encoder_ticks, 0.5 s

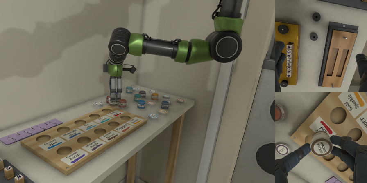R joints -29 -7 100 -37 -80 -108, 427 -98 92, -1 1 -100, -77 64 1, 33, tips 0 -26 144, 12 24 146, -12 24 146. L joints 47 42 34 -28 -110 -47, 409 640 118, -7 -8 -99, -100 -5 7, 126, tips 0 75 145, 12 -74 147, -12 -74 147. Torso joints 788. Base. Camera -63 523 378, 49 -81 -31, -84 -54 8
1713,1970,3191,1626,1139,815,33,0,-26,144,12,24,146,-12,24,146,2581,2529,2429,1730,791,1513,126,0,75,145,12,-74,147,-12,-74,147,788,0,0,2048

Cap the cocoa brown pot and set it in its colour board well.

1479,2044,3103,1605,1001,1006,18,0,-5,137,12,7,141,-12,6,141,2581,2529,2428,1731,792,1513,126,0,75,145,12,-74,147,-12,-74,147,788,0,0,2048
